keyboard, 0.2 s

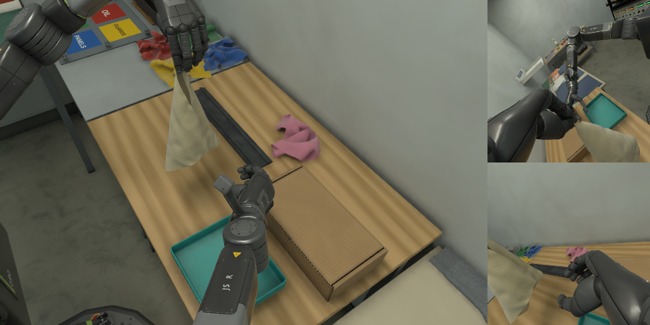R -20 619 490, -52 53 68, 78 -4 63, 34, tips 14 23 124, 21 71 125, 4 71 125, -13 72 122, -28 74 110. L -121 424 617, 9 98 -17, -38 19 90, 0, tips 13 -48 123, 22 -51 126, 6 -52 127, -13 -47 122, -27 -49 109. Base. Camera 841, 0 76 65, 100 0 0

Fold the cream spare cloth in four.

L> a2 f1 s1 i1 e5 j1
